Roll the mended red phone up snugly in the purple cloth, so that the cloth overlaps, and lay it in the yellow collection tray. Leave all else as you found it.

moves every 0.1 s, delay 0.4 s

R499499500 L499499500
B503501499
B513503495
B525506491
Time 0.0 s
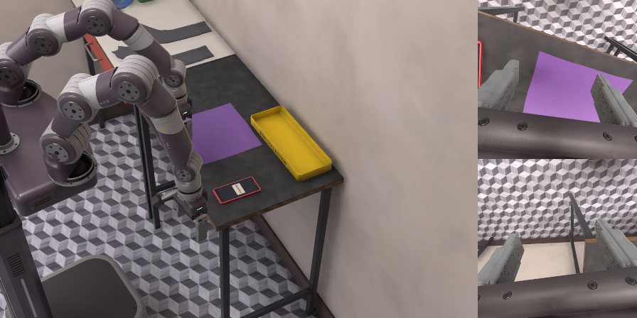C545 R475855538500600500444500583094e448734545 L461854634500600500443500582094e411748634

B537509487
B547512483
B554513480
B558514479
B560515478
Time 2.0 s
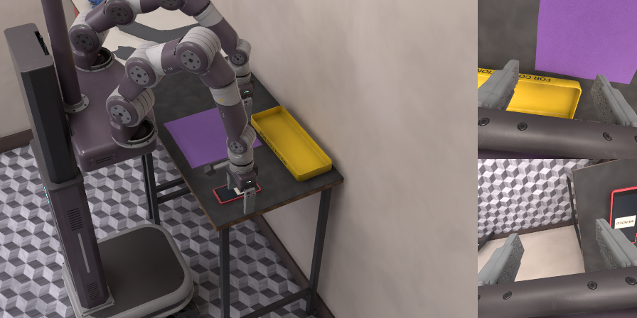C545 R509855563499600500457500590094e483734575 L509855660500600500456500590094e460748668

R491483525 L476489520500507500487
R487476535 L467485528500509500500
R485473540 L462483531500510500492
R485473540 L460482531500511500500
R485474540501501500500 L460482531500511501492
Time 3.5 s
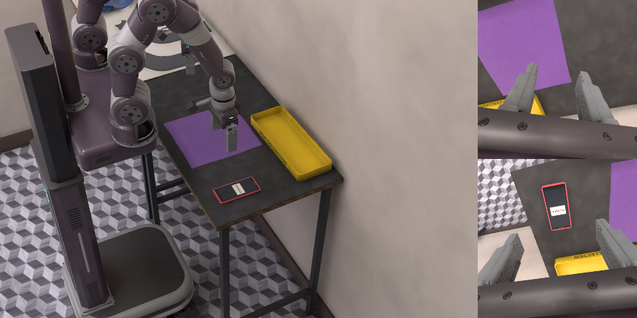C545 R497831600500600500458500591094e458716597 L464834698501600499500501600042e426719688

L486494510
hold
hold
hold
hold
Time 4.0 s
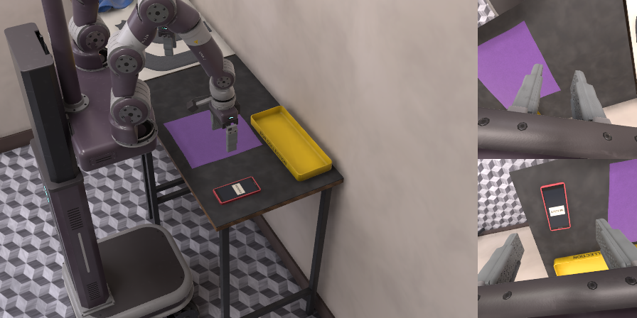C545 R496831601500600500458500591094e458716597 L450828710501600499514501599038e413715690

R499503500e501503500 L499503500e501503501
R499509500e501509500 L499508500e501508501
R499515500e500515500 L499515500e500515500
R499520499e501519500 L499520500e501520501
R499523499e504521500 L500523500e503521502
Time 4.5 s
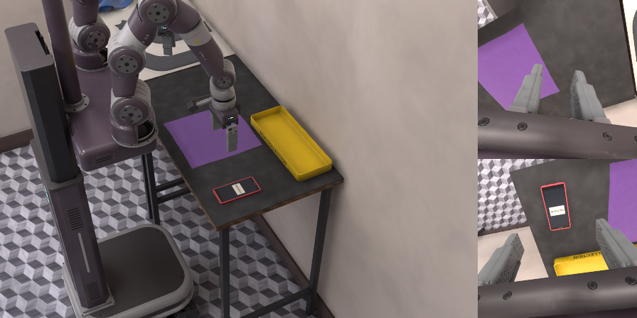C545 R497831600500600500458500591094e458716597 L450829710500600500514500599038e414715690

R500522500e503521501 L499522500e503520502
R500520500e501520500 L499520500e501519501
R499517500e499518500 L499517500e499518500
R499518500e500518500 L499518500e500519500
R499517500e500518500 L499518500e500519500
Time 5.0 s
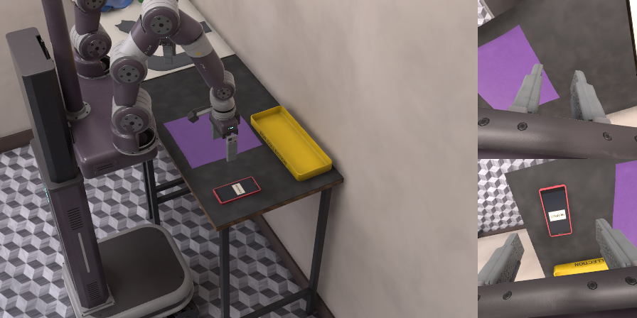C545 R497842600500600500458500591094e459726597 L450840710500600500514500599038e415725691

R499517500e499518500 L499518500e499519500
R499518500e499519500 L500518500e499519500
R499519500e500520500 L500519499e500519500
R500519500e500519500 L499518499e500519500
R500518499e500519500 L499518500e499519500
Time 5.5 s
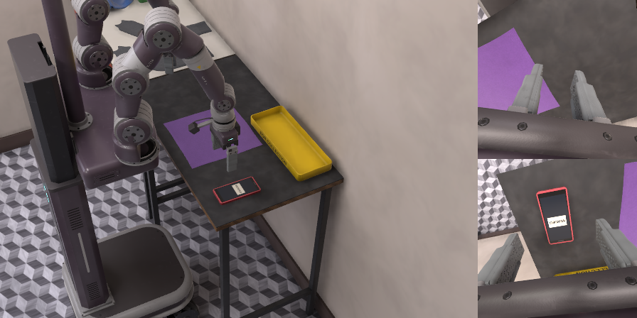C545 R497852600500600500458500591094e459736597 L450850710500600500514500599038e415735691

R499517499e499518500 L499518500e499519500
R499518500e499519500 L499518500e500519500
R499518500e499519500 L499518500e500519500
R499515500e497518500 L499516500e498518499
R499510500e494515499 L500510500e495515497
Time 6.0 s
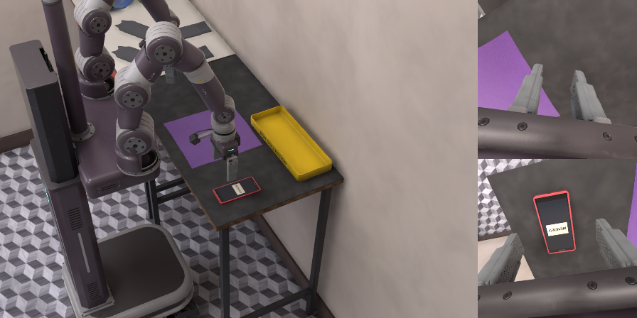C545 R497863600500600500458500591094e459747597 L450860710500600500514500599038e415746691

hold
hold
hold
hold
hold
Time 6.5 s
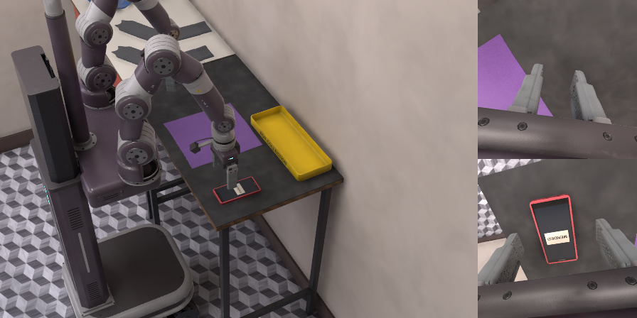C545 R496870600500600500458500591094e457755596 L450867710500600500514500599038e414754690

R509513502
R519526504
R523533505500501500500
R521534505
R513530503
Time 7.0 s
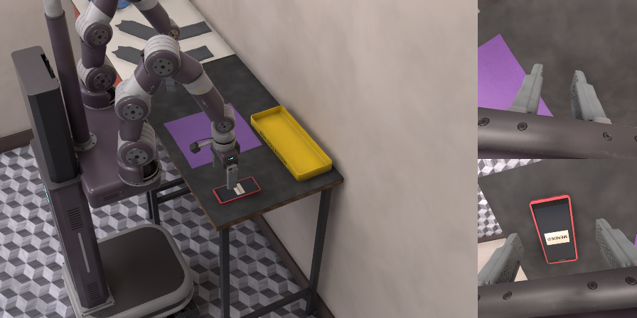C545 R498872601500600500458500591094e461756597 L450867710500600500514500599038e414754690

R504523501
R500511500
R498503500
hold
hold
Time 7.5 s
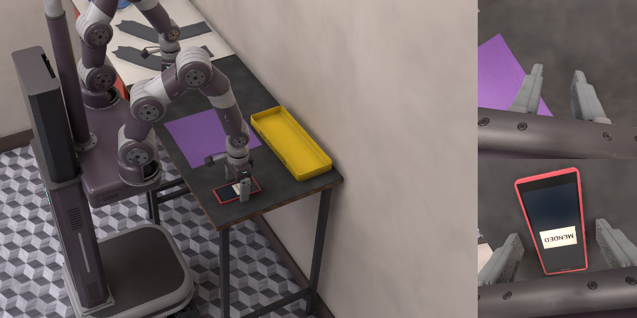C545 R507888602499600500459500591094e479767600 L450867710500600500514500599038e414754690

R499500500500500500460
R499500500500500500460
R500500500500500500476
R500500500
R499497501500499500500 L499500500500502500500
